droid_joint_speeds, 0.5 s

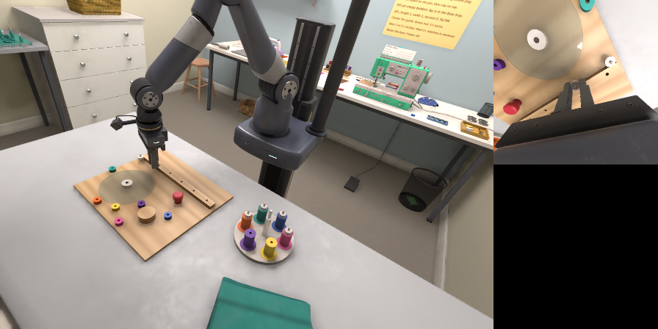R joints 25 47 91 0 43 -1, 468 -188 46, -1 0 -100, -41 -91 0, 17. Torso joints 512. Base. Camera 889 354 546, -72 -37 -58, -54 83 14

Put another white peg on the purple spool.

[-0.28, -0.30, 0.09, 0.00, 0.21, 0.01, 0.90, 0.000, 0.000, 0.000, 0.000]
